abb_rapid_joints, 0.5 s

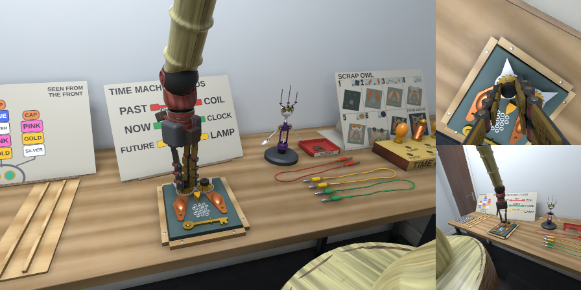R joints 4 24 38 85 0 33 158, 604 -34 60, 0 0 -100, 31 -95 0, 24. Torso joints 262. Base. Camera 63 215 463, 75 -49 -45, -54 -84 1
MoveAbsJ [3.5,24.4,37.5,85.2,0.1,32.5,158.3], vmax, fine, tool0;
g_MoveTo 23.6;
Set_torso [261.8];
Set_base [0.0,0.0,0.0];

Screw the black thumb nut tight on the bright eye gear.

MoveAbsJ [3.5,24.3,37.5,85.3,0.1,32.7,155.2], vmax, fine, tool0;
g_MoveTo 38.6;
